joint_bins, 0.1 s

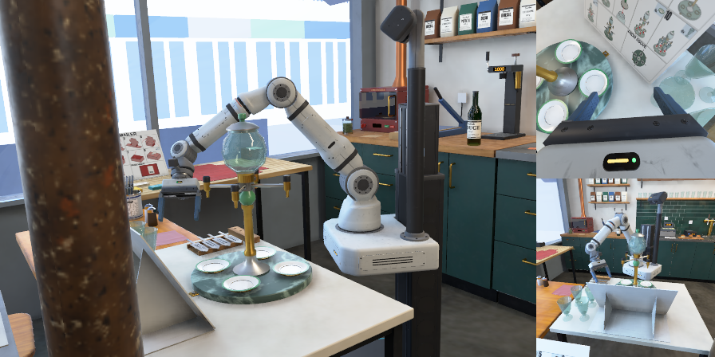R joints 1 34 91 45 59 -109, 659 121 164, 9 61 -79, 99 -14 0, 100. Torso joints 399. Base. Camera 495 1560 557, -8 -98 -20, -99 9 -5

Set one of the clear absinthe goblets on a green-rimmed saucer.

131 134 117 131 128 133 231 128 128 128 128
